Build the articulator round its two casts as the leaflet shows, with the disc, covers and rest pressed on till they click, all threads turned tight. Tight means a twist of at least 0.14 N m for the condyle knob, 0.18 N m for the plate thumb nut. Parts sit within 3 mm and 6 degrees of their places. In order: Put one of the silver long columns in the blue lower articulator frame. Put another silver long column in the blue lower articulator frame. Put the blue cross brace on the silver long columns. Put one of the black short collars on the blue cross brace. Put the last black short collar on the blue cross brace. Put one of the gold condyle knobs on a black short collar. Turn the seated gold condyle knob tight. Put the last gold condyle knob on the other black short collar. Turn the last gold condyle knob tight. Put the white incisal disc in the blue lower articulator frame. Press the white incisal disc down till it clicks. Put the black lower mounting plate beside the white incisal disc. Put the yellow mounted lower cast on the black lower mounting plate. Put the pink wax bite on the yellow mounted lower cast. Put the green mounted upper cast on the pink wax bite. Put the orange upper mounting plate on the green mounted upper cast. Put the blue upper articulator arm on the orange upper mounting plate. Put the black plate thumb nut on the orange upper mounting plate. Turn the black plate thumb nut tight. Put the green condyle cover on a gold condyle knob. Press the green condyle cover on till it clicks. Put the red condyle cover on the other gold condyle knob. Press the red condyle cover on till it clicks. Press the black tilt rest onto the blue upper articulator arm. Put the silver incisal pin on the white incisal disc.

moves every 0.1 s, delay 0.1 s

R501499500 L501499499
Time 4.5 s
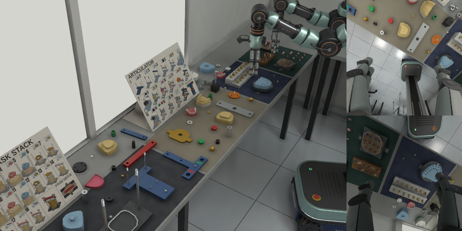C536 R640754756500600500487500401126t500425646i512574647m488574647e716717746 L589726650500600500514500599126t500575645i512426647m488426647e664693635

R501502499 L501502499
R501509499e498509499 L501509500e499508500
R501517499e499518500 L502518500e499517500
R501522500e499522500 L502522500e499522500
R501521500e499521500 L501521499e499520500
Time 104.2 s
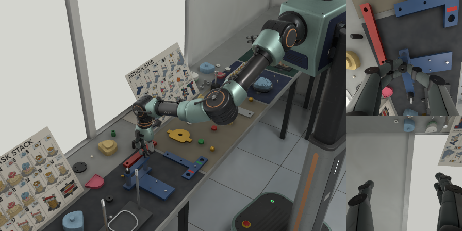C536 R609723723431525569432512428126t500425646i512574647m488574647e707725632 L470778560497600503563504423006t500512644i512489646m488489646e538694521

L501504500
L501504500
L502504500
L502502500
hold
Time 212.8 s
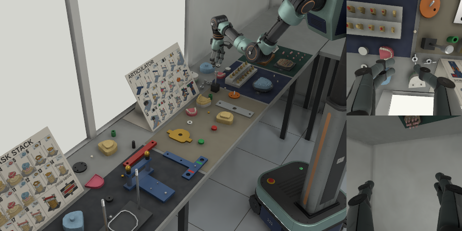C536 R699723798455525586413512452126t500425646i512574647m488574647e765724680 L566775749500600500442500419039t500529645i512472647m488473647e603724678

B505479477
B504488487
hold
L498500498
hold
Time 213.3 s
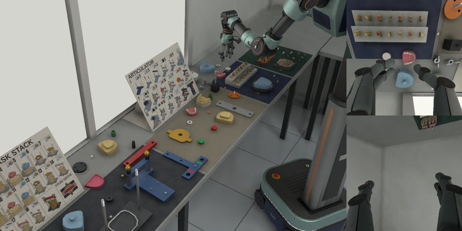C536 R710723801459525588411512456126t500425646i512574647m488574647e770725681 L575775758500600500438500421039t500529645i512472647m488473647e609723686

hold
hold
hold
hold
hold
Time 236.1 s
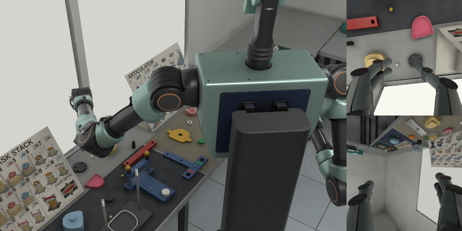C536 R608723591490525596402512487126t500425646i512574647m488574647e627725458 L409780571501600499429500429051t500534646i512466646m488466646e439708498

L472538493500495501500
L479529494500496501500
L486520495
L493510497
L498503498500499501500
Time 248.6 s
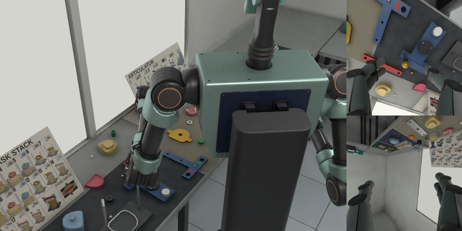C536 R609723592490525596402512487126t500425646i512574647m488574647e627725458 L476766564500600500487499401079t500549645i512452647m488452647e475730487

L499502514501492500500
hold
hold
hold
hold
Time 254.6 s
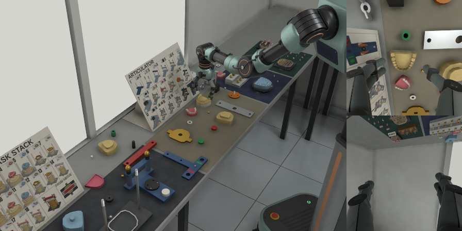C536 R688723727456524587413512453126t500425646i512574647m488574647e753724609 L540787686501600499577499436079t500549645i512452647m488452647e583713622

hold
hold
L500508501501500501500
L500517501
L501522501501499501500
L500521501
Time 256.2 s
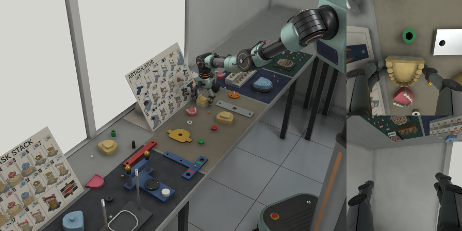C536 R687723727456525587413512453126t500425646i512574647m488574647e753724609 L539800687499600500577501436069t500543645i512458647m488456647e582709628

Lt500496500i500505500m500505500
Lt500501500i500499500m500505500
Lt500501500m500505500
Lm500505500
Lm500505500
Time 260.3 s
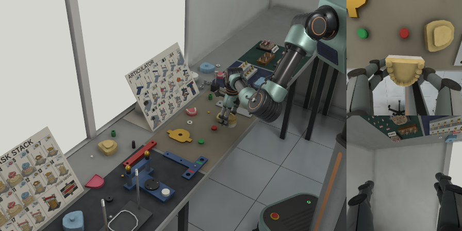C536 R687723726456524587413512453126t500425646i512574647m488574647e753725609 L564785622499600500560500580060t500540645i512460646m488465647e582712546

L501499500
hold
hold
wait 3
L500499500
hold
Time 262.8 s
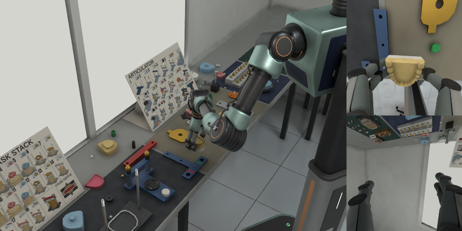C536 R643723682457524587413512453126t500425646i512574647m488574647e708725564 L519785578499600500560500580060t500540645i512460646m488465647e538712502

B476565499
B476564499
B477561500
B479557500
B481550500
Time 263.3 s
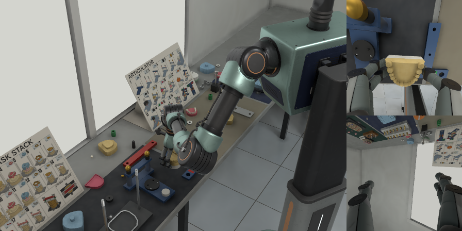C536 R618722657457524587413512453126t500425646i512574647m488574647e683725539 L494786553499600501560500580060t500540645i512460646m488465647e512712477

B483545499
B486538499
B489531500
B491524500
B494515500
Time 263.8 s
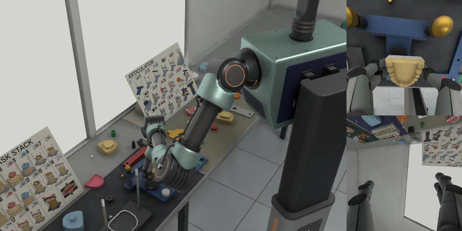C536 R604723642457524587412512453126t500425646i512574647m488574647e669724525 L479785539499600501560500580060t500540645i512460646m488465647e498712463

B497507500
hold
hold
hold
hold
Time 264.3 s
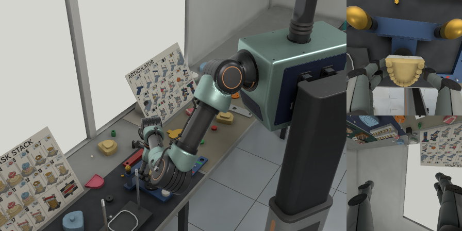C536 R603723641457525587413512453126t500425646i512574647m488574647e667725523 L479785538499600500560500580060t500540645i512460646m488465647e496712461

hold
hold
hold
hold
L498505499500500499500
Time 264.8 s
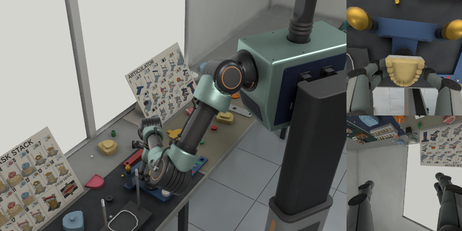C536 R602723641457524587412512453126t500425646i512574647m488574647e667725523 L478785538499600500560500580060t500540645i512460646m488465647e496712461

L496511499
L496509499500500499500
L498504499
hold
hold
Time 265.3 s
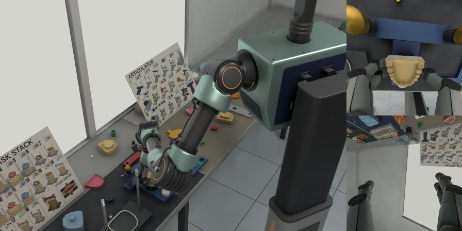C536 R602723641457525587412512453126t500425646i512574647m488574647e667725523 L476789537501600500560499580060t500540645i512460646m488465647e497713462

hold
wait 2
L501500500
L501502500499500500500
L501503500
L502503500499499500500
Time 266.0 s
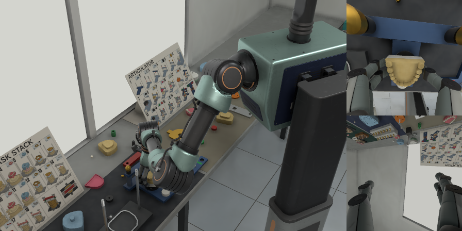C536 R603723641457525587412512453126t500425646i512574647m488574647e667725523 L477791537501600499560500580060t500540645i512460646m488465647e498714463

L502503500
L501503500
L501503500
L501503500
L501502500
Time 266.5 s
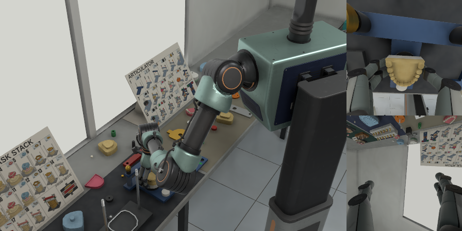C536 R603723641457525587412512453126t500425646i512574647m488574647e667725523 L477793537501600499560500580060t500540645i512460646m488465647e500716464

L501502499
L501502499
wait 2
Lt500482497i500514498m500514497
Lt500494500i500505500m500505500
Lt500501500i500499500m500499500
Lt500502500i500498500m500498500
Lt500503500i500497500m500497500
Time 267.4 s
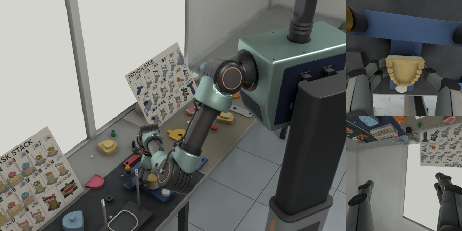C536 R603723641457525587412512453126t500425646i512574647m488574647e667725523 L477794537501600499560500580065t500542645i512458646m488463647e501717465

Lt500504500i500496500m500496500
L500500500t500505500i500495500m500492500
Lt500503500i500498500
Li500499500m500495500
hold
hold
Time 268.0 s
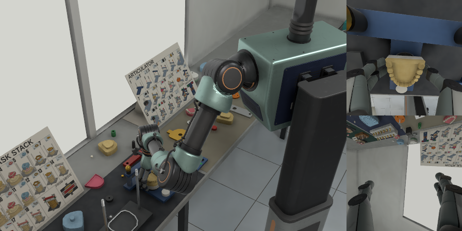C536 R603723641457524587412512453126t500425646i512574647m488574647e667725523 L477794537501600499560500580075t500547645i512454647m488455647e501717465

hold
L501484500
L501467500t500504500i500497500m500496500
L500455499
L500448499t500503500
L500450501500501499500
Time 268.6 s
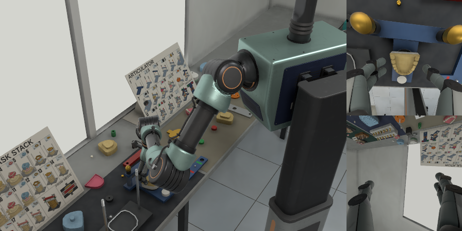C536 R603723641457524587412512453126t500425646i512574647m488574647e667725523 L477779537500600499560501580081t500550645i512452647m488452647e487705460

L500458502500502499500
L498467507500506499500
L495475512500510500500
L491483519500516500500
L488490523500522500500
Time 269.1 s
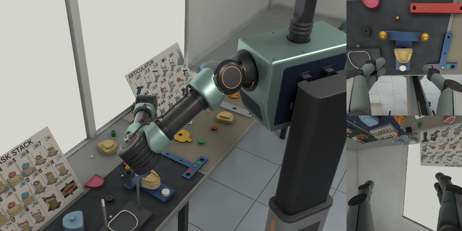C536 R602723641457525587412512453126t500425646i512574647m488574647e667725523 L475761541501600499569500573082t500550645i512452647m488451647e475694464

L485497527500527500500
L482502530500532500500
L480506528500534500500
L479509525501535500500
L479510522501535500500
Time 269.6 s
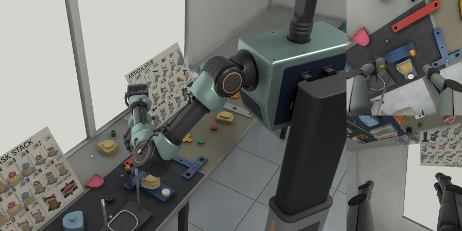C536 R603723641457525587412512453126t500425646i512574647m488574647e667725523 L465761556501600499596499527082t500550645i512452647m488451647e484713482

L478510518501535500500
L478510514501536501500
L478509511501535501500
L477509507501535501500
L477510504501535500500
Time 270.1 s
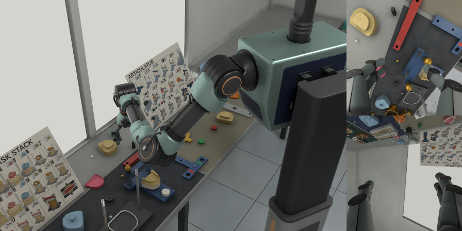C536 R603723641457525587412512453126t500425646i512574647m488574647e667725523 L453767565501600499593498463082t500550645i512452647m488451647e485716494

L476510500500536500500
L476509497501536501500
L475509493501536501500
L475510489501535500500
L475509486501535500500
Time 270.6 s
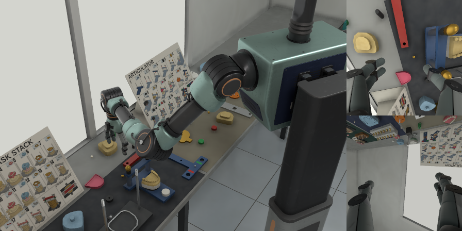C536 R603723641457525587413512453126t500425646i512574647m488574647e667725523 L440773564501600499551499414082t500550645i512452647m488451647e482713497

L474510482500536501500
L474511478500536501500
L475512476500535500500
L477514475501532500500
L479517475501529500500
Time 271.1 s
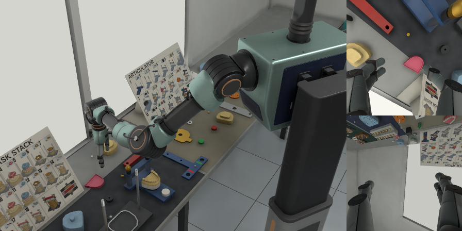C536 R602723641457525587413512453126t500425646i512574647m488574647e667725523 L425780554501600499489499401082t500550645i512452647m488451647e477709495

L483521478500523501500
L486523482500519501500
L492523488500512500500
L497519493500506501500
L500512498500503501500
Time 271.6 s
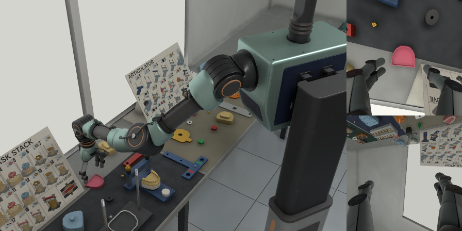C536 R602723641457525587413512453126t500425646i512574647m488574647e667725523 L417792544501600500456500410082t500550645i512452647m488451647e477709499

L501504499
L501500499
hold
hold
hold
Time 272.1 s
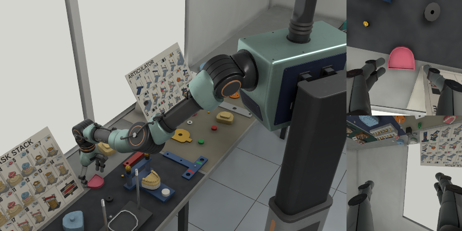C536 R602723641457525587412512453126t500425646i512574647m488574647e667725523 L417795544501600500455500411082t500550645i512452647m488451647e477709500

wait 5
L503506502500501500500
L505514505500502501500
L505516505
L502513501
L501507500
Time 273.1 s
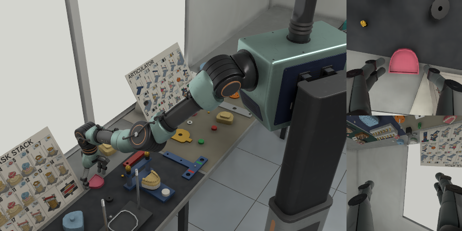C536 R602723641457525587412512453126t500425646i512574647m488574647e667725523 L418800546500600500453500412082t500550645i512452647m488451647e479710505

L501502499
hold
Lt500493500i500505500m500504500
L501499499500500500500
Lt500495500m500504500
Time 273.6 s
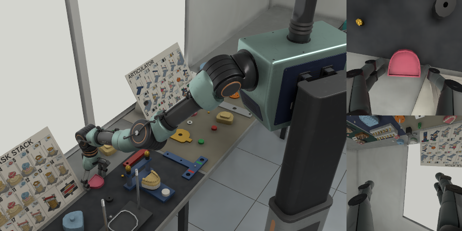C536 R603723641457524587412512453126t500425646i512574647m488574647e667725523 L418802546500600500453500412077t500547645i512452646m488453647e479710505

Li500505500m500505500
Lt500499500i500505500m500505500
Lt500496500i500505500m500505500
Li500505500m500505500
Lt500501500i500505500m500500499
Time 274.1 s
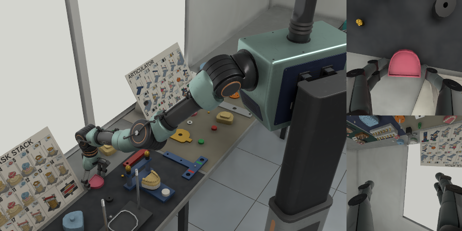C536 R603723641457525587412512453126t500425646i512574647m488574647e667725523 L418802546500600500453500412068t500543645i512458646m488458647e479710505

Lt500501500i500505500
Li500505500
Li500505500
Li500505500
Li500505500
Li500505500m500500501
Lt500497500i500501500m500502501
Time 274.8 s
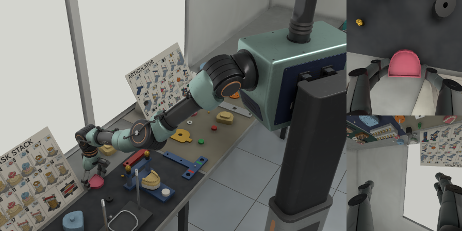C536 R603723641457525587412512453126t500425646i512574647m488574647e667725523 L418802546500600500453500412067t500544645i512463646m488458646e479710505

Lt500492499i500504499m500506500
Lt500488499i500507499m500509499
Lt500488499i500509499m500509499
Lt500488499i500510499m500510499
hold
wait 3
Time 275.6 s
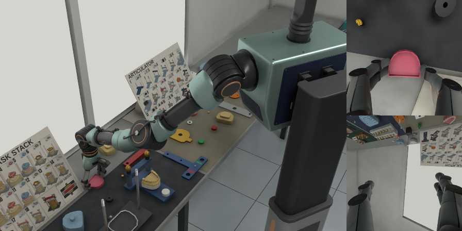C536 R602723641457525587412512453126t500425646i512574647m488574647e667725523 L418802546500600500453500412063t500542645i512464646m488459646e479710505

hold
L500485500
L500469500
L501455499
L502448498
L504454499
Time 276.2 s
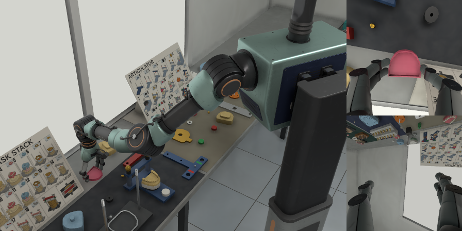C536 R602723641457524587413512453126t500425646i512574647m488574647e667725523 L418785545500600500453500412063t500542645i512464646m488459646e476707494

L507462499
L514470499500501499500
L521475498501502500500
L531480496501502500500
L540484494500503500500
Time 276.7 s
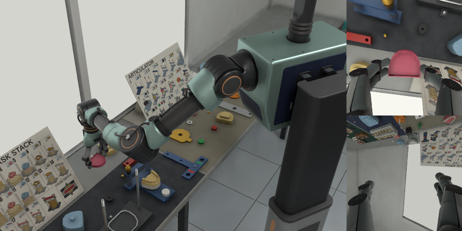C536 R602723641457525587413512453126t500425646i512574647m488574647e667725523 L427770545499600500451500413063t500542645i512464646m488459646e472700479

L548487493500504499500
L554491492500504499500
L558494493500504499500
L557498493501504499500
L555502493501504499500
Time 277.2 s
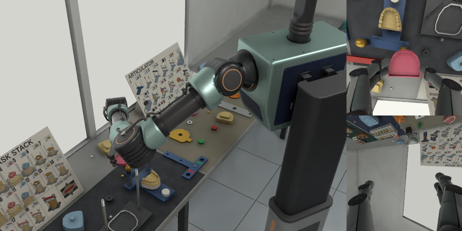C536 R603723641457524587412512453126t500425646i512574647m488574647e667725523 L455766540500600500445500416063t500542645i512464646m488459646e470687465

L550505494500504500500
L542510495500503500500
L534514496500502499500
L524519497500502499500
L516523498
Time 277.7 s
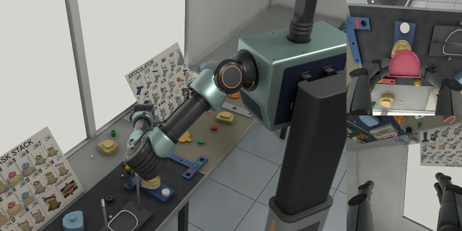C536 R603723641457525587412512453126t500425646i512574647m488574647e667725523 L475773538500600501441501419063t500542645i512464646m488459646e482699460

L508523499
L503521499
L501513500
L500505500
hold
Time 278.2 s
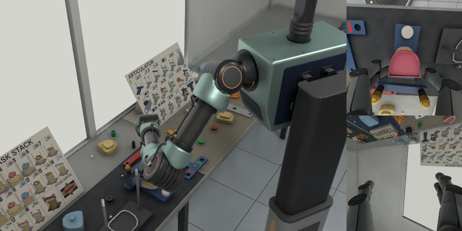C536 R603723641457525587412512453126t500425646i512574647m488574647e667725523 L477782537500600501440501420063t500542645i512464646m488459646e492709461

hold
hold
L501499500
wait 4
L500500500
hold
hold
hold
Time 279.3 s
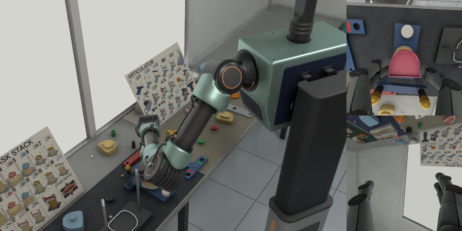C536 R603723641457524587412512453126t500425646i512574647m488574647e667725523 L477782538500600501440501420063t500542645i512464646m488459646e492709461

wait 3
L501500500500500501500
L502502500501500502500
L502504500501500502500
L502504500501500502500
L501504500
L501503500501500501500
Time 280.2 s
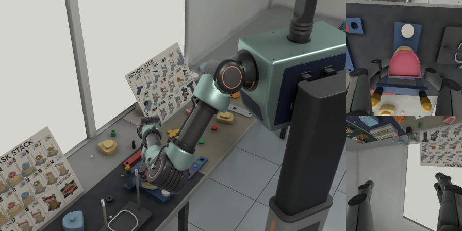C536 R603723641457524587412512453126t500425646i512574647m488574647e667725523 L477784538497600502440500420063t500542645i512464646m488459646e495711460

L501503500
L501503500
L500502500
hold
hold
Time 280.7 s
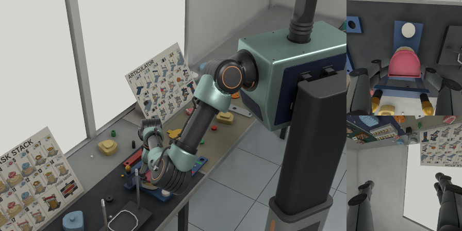C536 R603723641457524587412512453126t500425646i512574647m488574647e667725523 L477786538497600503440500420063t500542645i512464646m488459646e496711461

hold
Lt500494500i500505500m500505500
Lt500501500i500501500m500501500
Lt500501500i500499500m500498500
Lt500502500i500497500m500497500
L501500499t500503500i500496500m500496500
Lt500505500i500491500m500495500
Lt500503500m500497500
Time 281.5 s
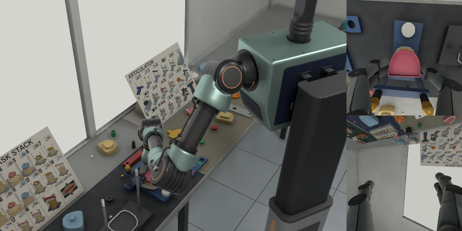C536 R603723641457524587412512453126t500425646i512574647m488574647e667725523 L477786538497600503440500420072t500546646i512459647m488455647e496712461

hold
hold
hold
L501492500t500502500i500498500m500499500
L501480500
L501473502t500501500
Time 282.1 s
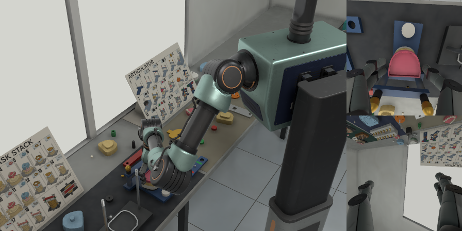C536 R603723641457524587412512453126t500425646i512574647m488574647e667725523 L477784538497600503440500420078t500548646i512453647m488453647e493709460

L501472505m500499500
L501474512
L501477519499499500500
L502479528499498500500
L503482536500498499500
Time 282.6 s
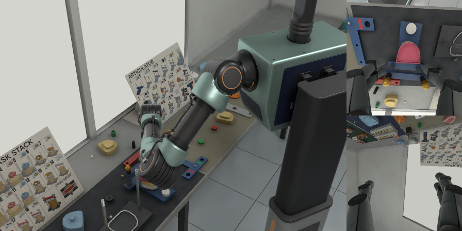C536 R602723641457524587412512453126t500425646i512574647m488574647e667725523 L477771544497600502441500419079t500549646i512452647m488453647e490711466

L503484543500498499500
L503487547500498500500
L503490550500497500500
L503491551499497500500
L504492552499497500500
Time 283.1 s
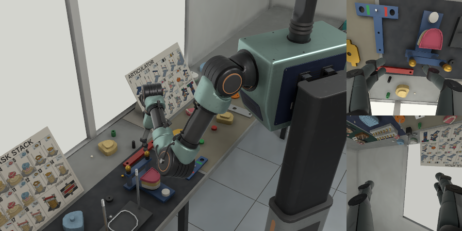C536 R603723641457525587412512453126t500425646i512574647m488574647e667725523 L479764568498600502445500416079t500549646i512452647m488452647e505727499

L504493550500498500500
L503493550501498500500
L502492548500498500500
L502493541500498500500
L502495532500498501500
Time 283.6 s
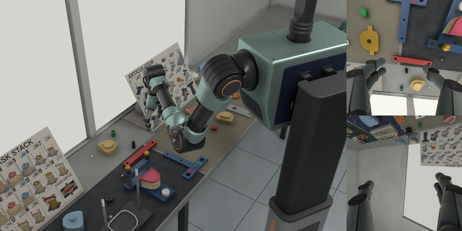C536 R603723641457525587412512453126t500425646i512574647m488574647e667725523 L480760595499600500448500414079t500549646i512452647m488452647e512724528

L501497519
L501498507
L500498500501500500500
L500499498
hold
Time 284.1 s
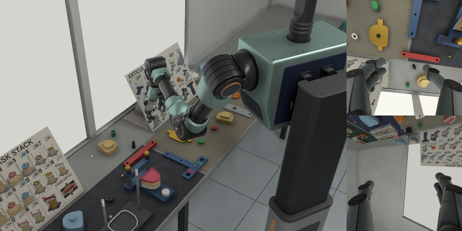C536 R603723641457524587412512453126t500425646i512574647m488574647e667724523 L481759602499600500450500414079t500549646i512452647m488452647e513723533

hold
hold
hold
hold
hold
B503497500
